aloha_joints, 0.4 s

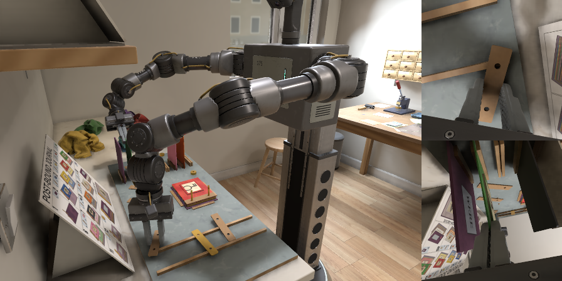R joints 91 44 -118 65 -28 59 47, 622 -292 974, 0 82 -58, -100 -1 -1, 1. L joints 88 3 -124 46 -67 16 21, 652 186 849, 1 11 -99, 90 -44 -4, 23. Torso joints 764. Base. Camera 790 785 1371, -43 -83 -36, -88 47 -1
[1.532, 0.050, -2.158, 0.808, -1.175, 0.286, 0.375, 0.21, 1.596, 0.776, -2.058, 1.137, -0.485, 1.028, 0.814, 0.01, 0.764, 0.000, 0.000, 0.000]

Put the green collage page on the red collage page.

[1.611, 0.129, -2.101, 1.031, -1.206, 0.229, 0.379, 0.00, 1.662, 0.816, -2.060, 1.215, -0.464, 1.019, 0.913, 0.00, 0.764, 0.000, 0.000, 0.000]
